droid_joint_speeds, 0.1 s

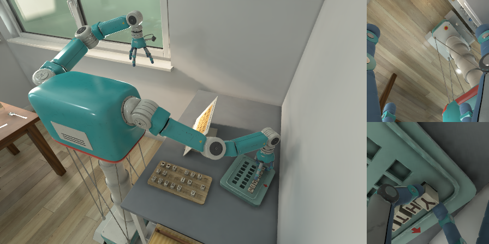R joints 9 58 29 47 35 -89 58, 255 -803 51, -4 -11 -99, -27 -96 12, 19, tips 0 -16 123, 93 0 111, 0 17 123, -93 0 111. L joints 113 23 -63 70 -71 107 -14, 419 -16 457, 0 0 -100, 0 -100 0, 126, tips 0 73 123, 73 0 123, 0 -73 123, -73 0 123. Torso joints 564. Base. Camera -476 -656 894, 70 30 -65, 39 -92 0

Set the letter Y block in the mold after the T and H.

[0.04, 0.00, 0.00, -0.11, 0.02, 0.02, -0.05, 0.97, 0.000, 0.000, 0.000, 0.000, 0.000, 0.000, 0.000, 0.000, 0.000, 0.000, 0.000, 0.000, 0.00, 0.00, 0.00, -0.01, 0.00, 0.00, -0.01, 0.00, 0.000, 0.000, 0.000, 0.000, 0.000, 0.000, 0.000, 0.000, 0.000, 0.000, 0.000, 0.000, 0.000, 0.000, 0.000, 0.00]
